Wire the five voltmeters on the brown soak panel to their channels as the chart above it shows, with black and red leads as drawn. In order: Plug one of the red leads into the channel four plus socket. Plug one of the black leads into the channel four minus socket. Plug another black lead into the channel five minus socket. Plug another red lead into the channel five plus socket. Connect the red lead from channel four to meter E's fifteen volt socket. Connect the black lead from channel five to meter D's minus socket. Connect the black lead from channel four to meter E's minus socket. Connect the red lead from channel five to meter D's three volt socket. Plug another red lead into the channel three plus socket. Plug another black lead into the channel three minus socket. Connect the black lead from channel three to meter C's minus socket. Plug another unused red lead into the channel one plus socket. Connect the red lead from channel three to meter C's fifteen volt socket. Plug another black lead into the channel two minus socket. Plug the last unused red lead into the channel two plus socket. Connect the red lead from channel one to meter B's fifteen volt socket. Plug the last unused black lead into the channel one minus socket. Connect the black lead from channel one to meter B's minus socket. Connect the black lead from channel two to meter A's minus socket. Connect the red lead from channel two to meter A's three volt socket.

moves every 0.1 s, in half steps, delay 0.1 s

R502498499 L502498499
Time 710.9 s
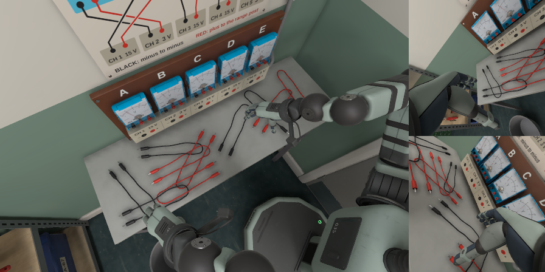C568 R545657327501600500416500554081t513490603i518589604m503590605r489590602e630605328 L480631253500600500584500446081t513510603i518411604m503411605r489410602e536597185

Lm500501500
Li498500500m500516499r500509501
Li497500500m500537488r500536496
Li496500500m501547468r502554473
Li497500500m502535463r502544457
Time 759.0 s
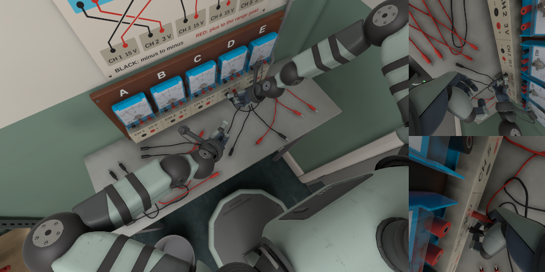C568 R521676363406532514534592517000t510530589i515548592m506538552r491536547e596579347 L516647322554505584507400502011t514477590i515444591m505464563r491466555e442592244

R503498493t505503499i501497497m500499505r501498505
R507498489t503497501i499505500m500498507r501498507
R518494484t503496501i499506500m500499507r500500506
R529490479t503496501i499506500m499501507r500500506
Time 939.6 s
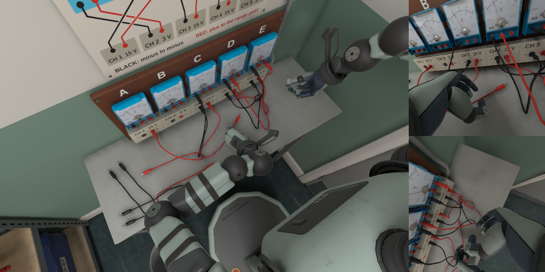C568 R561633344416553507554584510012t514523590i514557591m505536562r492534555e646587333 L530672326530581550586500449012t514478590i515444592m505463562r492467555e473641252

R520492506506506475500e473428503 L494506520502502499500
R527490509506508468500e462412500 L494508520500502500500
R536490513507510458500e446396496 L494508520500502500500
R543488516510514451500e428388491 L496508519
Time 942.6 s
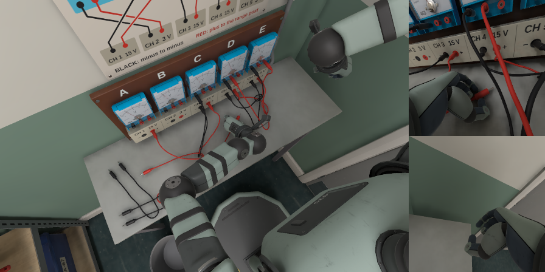C568 R591629356500594534600500499012t514523590i514557591m505536562r492534555e599538325 L531689346527580553588501453012t515478590i515444592m505463562r491467555e483634267

hold
hold
L501506497t499500501
L502504496t500499500i500502500
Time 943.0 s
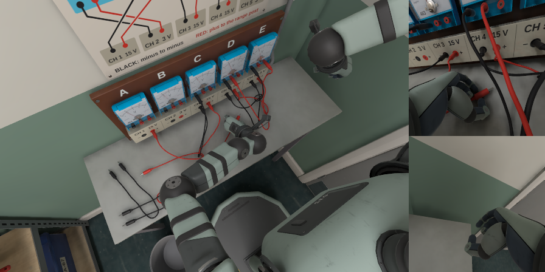C568 R591629356500594534600500499012t514523590i514557591m505536562r492534555e599538325 L531689346527581553588501453012t515477590i515444591m505463562r491466555e483634267

Lt499495500i500505500
Lt500496500
Li501505500
Li501505500
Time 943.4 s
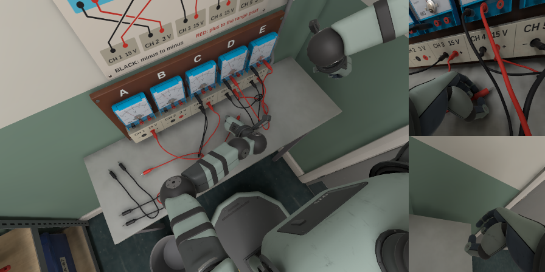C568 R591629357500594534600500499012t514523590i514557591m505536562r492534555e599538325 L532689346527581552588501453007t515474590i515447592m505463562r491466556e483635267

Lt500498500i501505500
Lt499502500i500505500
Lt500500499i500502499r500500499
Lt500496498i501504497m500500498r500500498
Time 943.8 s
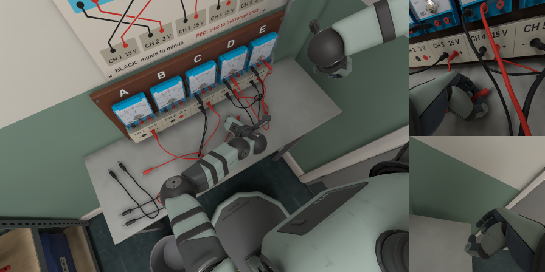C568 R591629357500594534600500499012t514523590i514557591m505536562r492534555e599538325 L532689346527581552588501453003t515473590i516452592m505463562r491466556e483635267

Lt500493497i501506496m500500497r500500497
L502504496t500493498
Lm500500497r500500498
Lr500500498
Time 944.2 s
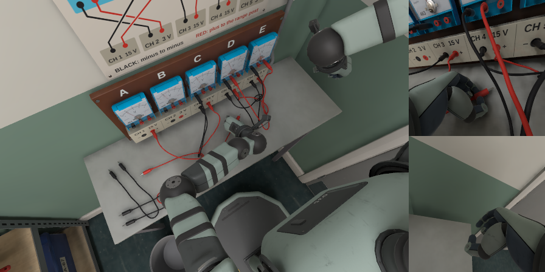C568 R591629357500594534600500499012t514523590i514557591m505536562r492534555e599538325 L531689346527581552588501453002t515473589i516453591m505463559r491466554e483634267

Lm500500497r500500498
Lr501500498
L501500494502498499500t501492497i502508496m500500497r501500498
L500482493504498495500t502487494i503512493r500500498
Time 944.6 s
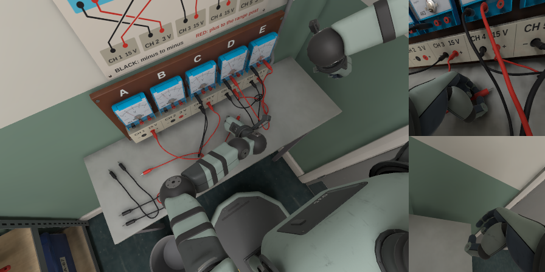C568 R591629357500594534600500499012t514523590i514557591m505536562r492534555e599538325 L532689346527581553588501453002t515472589i516453591m505463556r491465552e483634267

L496462490509498487500t502483491i503515490r500500498
L489446490515494474500t502485492i502514491m500499498r500500498
L484446486520490461500t501490496i502510495r500499498
L483452485523490455500t501492497i502508496r500499498
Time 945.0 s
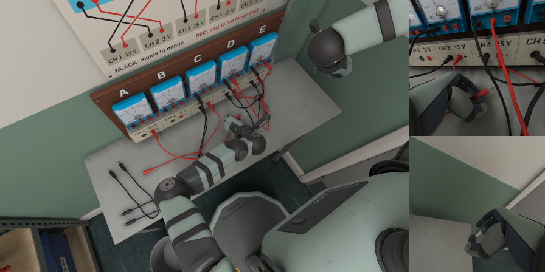C568 R591629357500594534600500499012t514523590i514557591m505536562r492534555e600538325 L531683345533575557589495455001t515472590i516453591m505463554r492465549e478634265

R498498497 L484460486520490452500i501508496
L484464489516490450500r500499499
L486468490511488450500
L485468491509488450500t502489495i502510494
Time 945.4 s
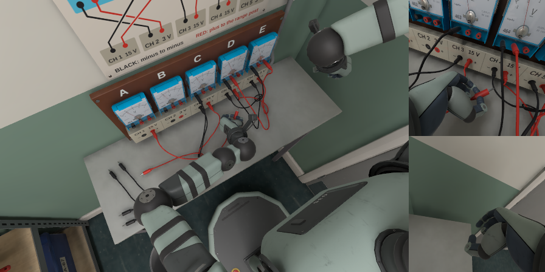C568 R590629357500594534600500499012t514523590i514557591m505536562r492534555e599538325 L528673343550551570587470460002t514472590i515453591m505462553r491464547e468631258

L485470491503488448500t502491495i502509495e490538443
L485470491499488449500t501492496i501508496e499540446
L486470492497486450500e506534456
L485472495492484450500
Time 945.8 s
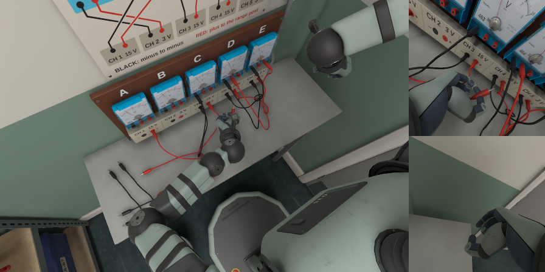C568 R590629356500594534600500499012t514523590i514557591m505536562r492534555e599538325 L525666341558529576573441466002t514472590i516453592m505462553r491464547e465638246

L483474496489484453500
L483474499486482455500
L484476501482480457500
L483476503482478460500e504490526
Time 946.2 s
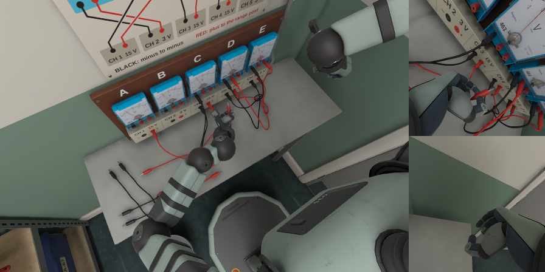C568 R590629357500594534600500499012t514523590i514557591m505536562r492534555e599538325 L522660341556515581552417479002t514472590i515453592m505462553r491464547e467642242

L483478506480478461500e489470535
L476478515478476462500e480452543
L472478523478476464500t502491496i502509495e481446545
L473486529482482476500t502492496i502508495e492460536
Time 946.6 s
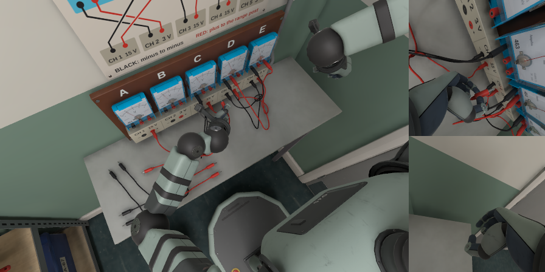C568 R590629357500594534600500499012t514523590i514557591m505536562r492534555e599538325 L517655343547512588527404498002t514472590i515453592m505462553r491464547e466637248

L478494528491490489500t501491496
L487498517497496495500
hold
hold
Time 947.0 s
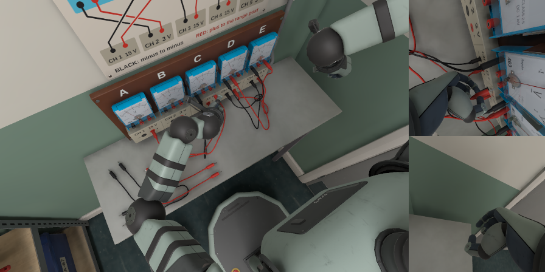C568 R590629357500594534600500499012t514523590i514557591m505536562r492534555e599538325 L512654349540514590515402509002t514472590i517453592m505462553r491464547e465632254

hold
hold
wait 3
L500504504
L497508511
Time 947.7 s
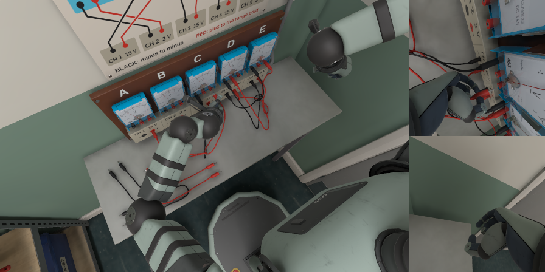C568 R590629357500594534600500499012t514523590i514557591m505536562r492534555e599538325 L512654349540514590515401509002t514472590i517453592m505462553r491464547e465632254

L496506509
L498502504
hold
hold
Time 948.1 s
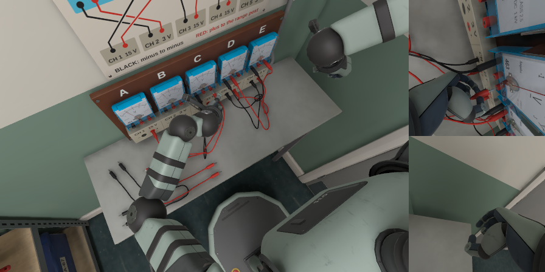C568 R590629357500594534600500499012t514523590i514557591m505536562r492534555e599538325 L512655351540514590515401508002t514472590i517453592m505462553r491464547e465632254

L501498497498500501500
hold
hold
hold
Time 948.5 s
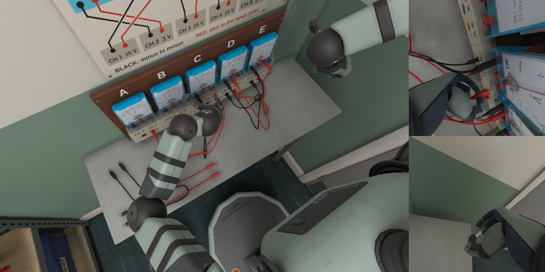C568 R590629356500594534600500499012t514523590i514557591m505536562r492534555e599538325 L512655351540515590515402509002t514472590i517453592m505462553r491464547e466631255

hold
L497500499
L496500500
L495498503
L496496505501500497500
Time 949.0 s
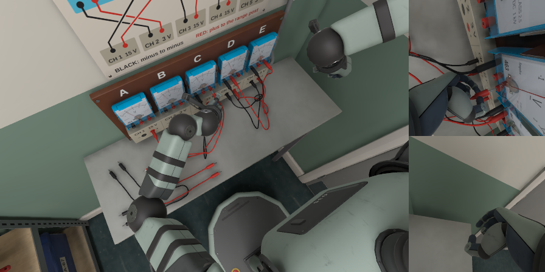C568 R590629357500594534600500499012t514523590i514557591m505536562r492534555e599538325 L511655352540515590515402509002t514472590i517453592m505462553r491464547e466631255

L496496505503500493500
L494496506505500492500
L493494504499500503500
L493492504494500513500i500509495
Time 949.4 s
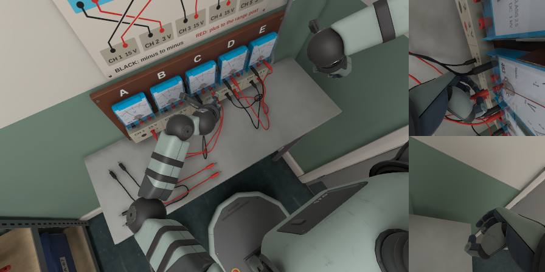C568 R590629356500594534600500499012t514523590i514557591m505536562r492534555e599538325 L511655353541512590512401508002t513472590i517453592m505462553r491464547e465632254

L494492506494500513500t503489495i501511494
Lt503487494i502513493
Lt503486493i503514492
Lt503484491i503515490
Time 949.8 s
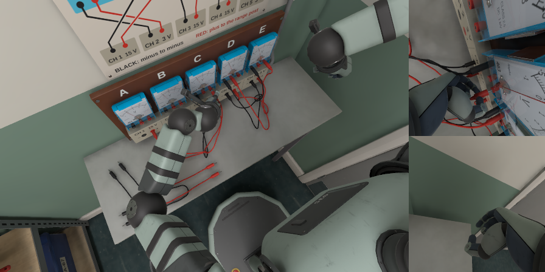C568 R591629356500594534600500499012t514523590i514557591m505536562r492534555e599538325 L510655353540518590518402511002t513472590i516453592m505462553r491464547e466629257

Lt504482490i504517488
L493494507497500507500
L489490512495500510500
L486490516502500499500
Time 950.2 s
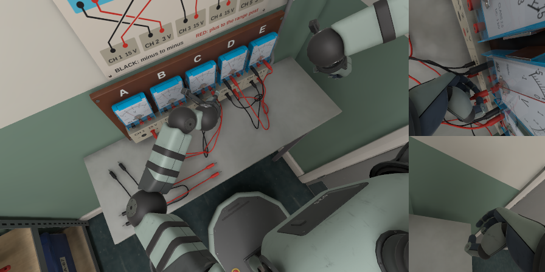C568 R590629356500594534600500499012t514523590i514557591m505536562r492534555e599538325 L510654354540520590521403513001t513471590i515453592m505462553r491464547e466628258

L484492515509500485500
L482494516514500477500
L478494518514498477500e486506478
L480492520506498494500e489484502
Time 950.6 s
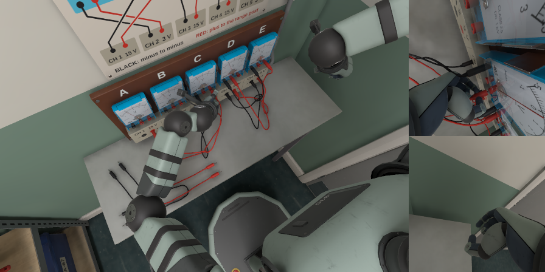C568 R591629356500594534600500499012t514523590i514557591m505536562r492534555e599538325 L509654355542511590510401508001t512471590i515453592m505462553r491464547e465630256

L480492520496498512500e499472524
L480492520495498515500e503474527
hold
L483492518
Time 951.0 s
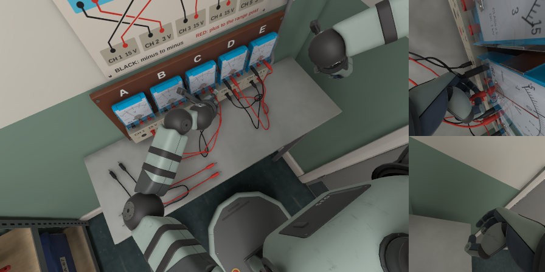C568 R591629356500594534600500499012t514523590i514557591m505536562r492534555e599539325 L509654355541515590515402510001t510471589i515453592m505462553r491464547e464627257

hold
L485492517
L495494508
L504494500
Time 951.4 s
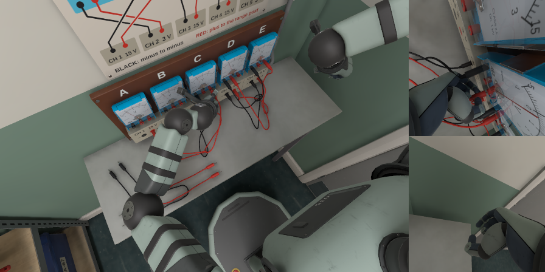C568 R591629356500594534600500499012t514523590i514557591m505536562r492534555e599539325 L509654355541515590515402509001t510471589i515453592m505462553r491464547e464627257

L499494503
L491492508
L487490513
L483490518
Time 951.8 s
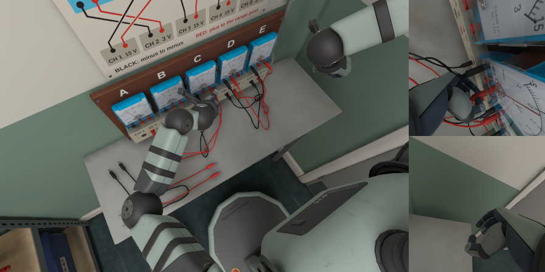C568 R590629356500594534600500499012t514523590i514557591m505536562r492534555e599538325 L509654355541515590515402509001t511471590i515453592m505462553r491464547e464627257

L482490521
L483488522
L485490521
L485492521
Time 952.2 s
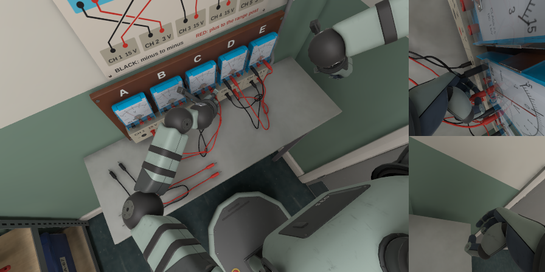C568 R591629356500594534600500499012t514523590i514557591m505536562r492534555e599539325 L509654355541515590515402510001t510470589i515452592m505462553r491464547e464626258

L484494520
L481494519
L481492519
L480490520
L480488520
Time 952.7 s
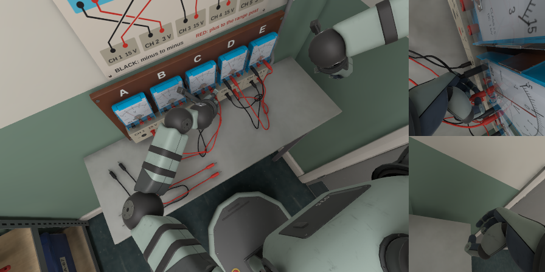C568 R591629356500594534600500499012t514523590i514557591m505536562r492534555e599539325 L509654355541515590515402510001t510470589i515452592m505462553r491464547e464626258

L482488521
L483490522
hold
hold
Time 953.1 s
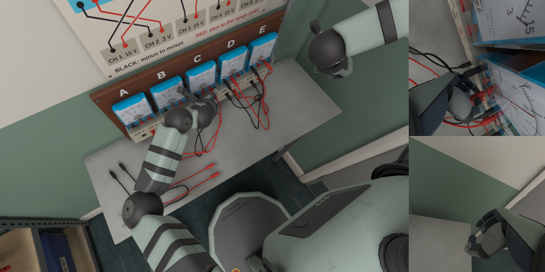C568 R591629356500594534600500499012t514523590i514557591m505536562r492534555e599539325 L508654356541515590515402510001t509470589i515452592m505462553r491464547e464626258

hold
hold
L491494508t507485493i504517489
L501496497t506492497i502509494m500501504r500501503
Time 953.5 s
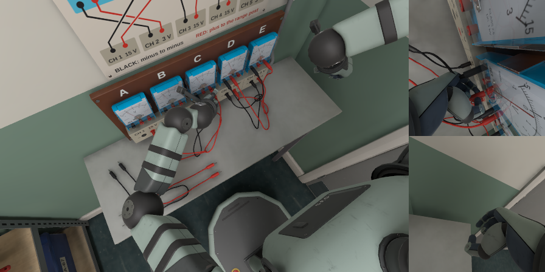C568 R591629356500594534600500499012t514523590i514557591m505536562r492534555e599539325 L508654356541515590515402510001t510470589i515452592m505462553r491464547e464626258

L506498491t504501500i500499498m500500506r500501505
L508496486t503504501i499494499m500501508r500502507
L505496473t503504501i499493500r500502507e497508488
L503494463t503504501i499494500m500501503r500501506e492510479
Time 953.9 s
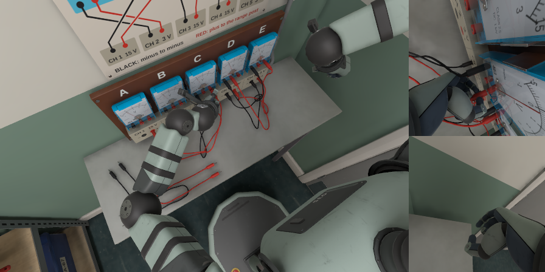C568 R590629357501594534600500499012t514523590i514557591m505536562r492534555e599538325 L509654354540514590515402509005t513473590i515449591m506463560r492466553e463627257

L500492460t501502500i500498500m500500502r500500502
L499494461
L497494462i500501500r500500499
L499496465t500499500
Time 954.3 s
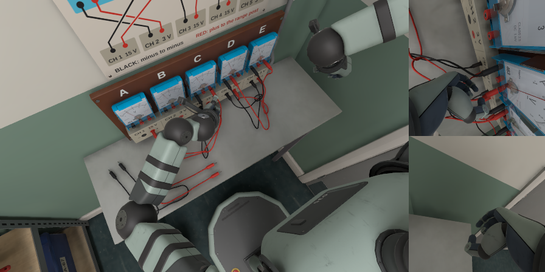C568 R590629356500594534600500499012t514523590i514557591m505536562r492534555e599538325 L509653346540514590515402509009t515476590i515445592m506464562r492466556e461628252

L499496477
hold
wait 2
Lt500501501i500499502
Lt500506507i499492509
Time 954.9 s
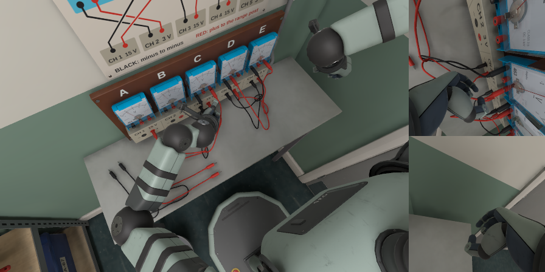C568 R590629357500594534600500499012t514523590i514557591m505536562r492534555e599538325 L509652342541514590515402509008t515475590i515446592m506464562r492466556e459628249

Lt500519513i498479513
Lt499528512i498471509
Lt500528506i500476503
Lt498518500i500489499
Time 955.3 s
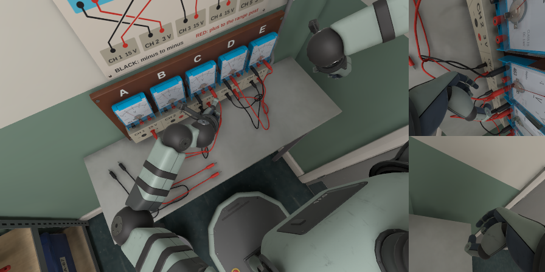C568 R590629356500594534600500499012t514523590i514557591m505536562r492534555e599538325 L509652342541514590515402509035t515492603i512424605m506463563r492466556e459628249

Li500495499
Lt498503499
Li500498500
Lt500501500
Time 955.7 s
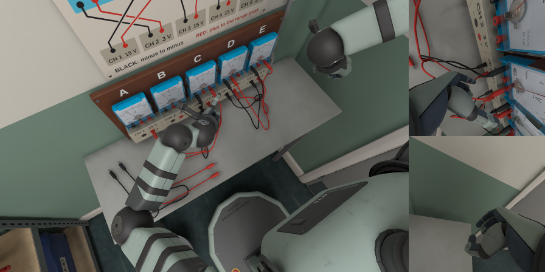C568 R590629357500594534600500499012t514523590i514557591m505536562r492534555e599538325 L509652342541514590515402509061t512510603i512411604m506463563r492466556e459628249

Lt500493502i500502501
Lt500490501i500505501
Lt500487501i500508502
Lt500489500i500510501
Lt500489500i500508500
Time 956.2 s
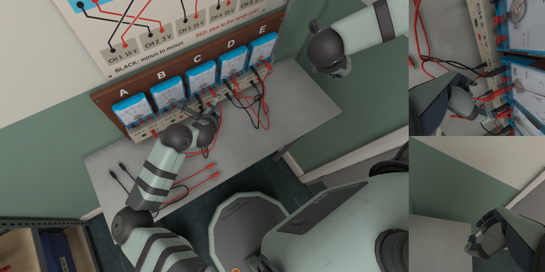C568 R590629357500594534600500499012t514523590i514557591m505536562r492534555e599538325 L509652342541514590515402509045t513499605i512420606m506463563r492466556e459628249

Lt500489500i500506499
Lt500489500i500506499
Lt500489500i500508500
Lt500491500i500509500
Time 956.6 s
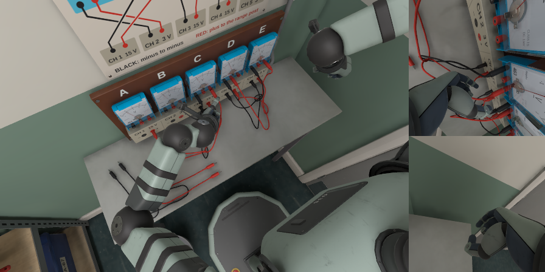C568 R590629357500594534600500499012t514523590i514557591m505536562r492534555e599538325 L509652342541514590515402509027t513486605i513429606m506463563r492466556e459628249

Lt500497500i500511500
Lt500498500
Lt500498500i500506500
Lt500497499i500504499
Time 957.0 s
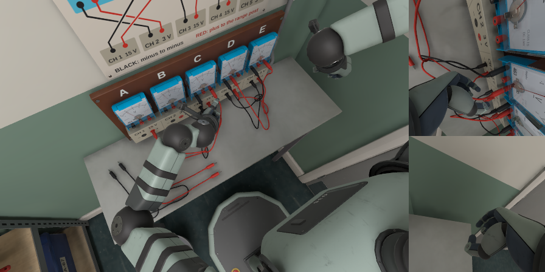C568 R590629357500594534600500499012t514523590i514557591m505536562r492534555e599538325 L509652342541514590515402509016t513480605i513440606m506463562r492466556e459628249

Lt500490497i501511497m500500498r500500498
Lt500499500i500502500m499500500r500500499
hold
Lt500504501m500500501r500500501
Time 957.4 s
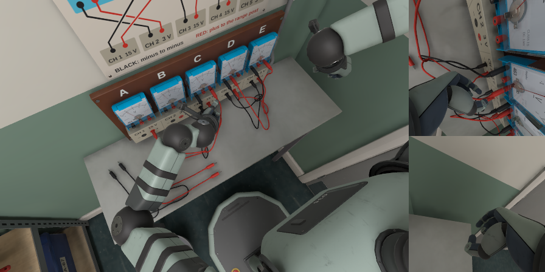C568 R590629357500594534600500499012t514523590i514557591m505536562r492534555e599538325 L509652342541514590515402509008t513475604i513446605m505464562r492466555e459628249

hold
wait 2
L502500499
L506502513
L510504527
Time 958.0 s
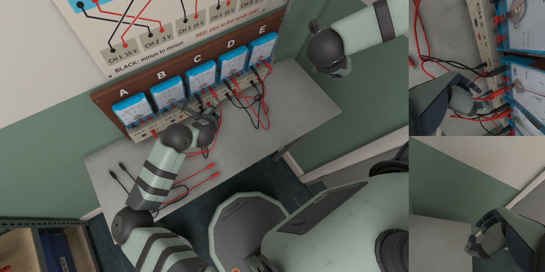C568 R590629356500594534600500499012t514523590i514557591m505536562r492534555e599538325 L509652343541514590515402509012t513478604i513444606m505464562r492466556e459628249

L511504533
L510504531
L507500519
L502498506
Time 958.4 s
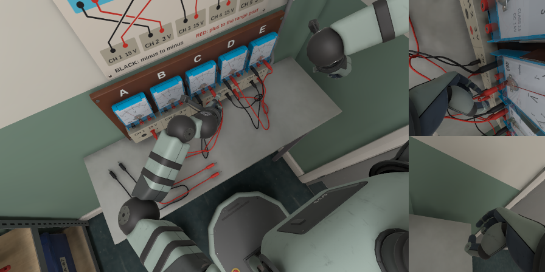C568 R590629357500594534600500499012t514523590i514557591m505536562r492534555e599538325 L511654350541514590515402509012t513478604i513444606m505464562r492466556e462628254

hold
Lt500498500i500503500
Lt500495500i500506500
hold
